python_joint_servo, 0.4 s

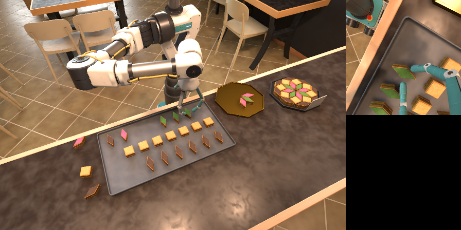R joints 112 51 -93 119 -79 93 -109, 428 -147 38, 0 0 -100, 100 -6 0, 111, tips 0 -138 177, 21 12 199, -21 12 199. Torso joints 240. Base. Camera 950 -452 721, -59 26 -77, 44 90 -4
arm.servo_j([1.951, 0.895, -1.619, 2.072, -1.381, 1.627, -1.901])
arm.gripper.move(0.111)
arm.move_thumb(0.000, -0.138, 0.177)
arm.move_index(0.021, 0.012, 0.199)
arm.move_middle(-0.021, 0.012, 0.199)
torso.move(0.240)
base.move(0.000, 0.000, 0.000)

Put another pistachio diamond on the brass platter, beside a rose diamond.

arm.servo_j([1.926, 0.899, -1.629, 2.080, -1.410, 1.609, -1.903])
arm.move_thumb(0.000, -0.137, 0.178)
arm.move_middle(-0.021, 0.011, 0.200)
